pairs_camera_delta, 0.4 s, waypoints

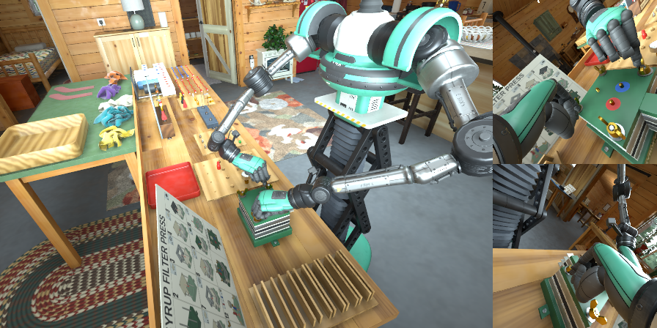R 59 67 939, 36 83 42, 84 -9 -53, 0, tips 21 44 80, 17 51 125, 6 43 75, -10 40 66, -22 39 60. L 47 159 813, -29 72 63, 93 38 -1, 0, tips 21 -44 80, 17 -49 124, 7 -44 74, -10 -40 66, -22 -38 60. Base. Camera 719, -5 -81 -58

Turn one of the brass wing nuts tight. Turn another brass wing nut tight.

R: position x=+29 y=-5 z=+9 rotation rx=+0.3 ry=-0.1 rz=-0.3 thumb thumb_x=+0 thumb_y=+0 thumb_z=+0 index index_x=+1 index_y=-4 index_z=-1 middle middle_x=+0 middle_y=+0 middle_z=+0 ring ring_x=+0 ring_y=-1 ring_z=+1 little little_x=+0 little_y=+0 little_z=+0 | L: position x=-27 y=+12 z=-13 rotation rx=-0.3 ry=-0.3 rz=-0.3 thumb thumb_x=+1 thumb_y=+0 thumb_z=+0 index index_x=+0 index_y=+4 index_z=-1 middle middle_x=+0 middle_y=+0 middle_z=+0 ring ring_x=+0 ring_y=+0 ring_z=+0 little little_x=+0 little_y=+0 little_z=+1 | base forward=+0 left=+0 turn_left=+0.0
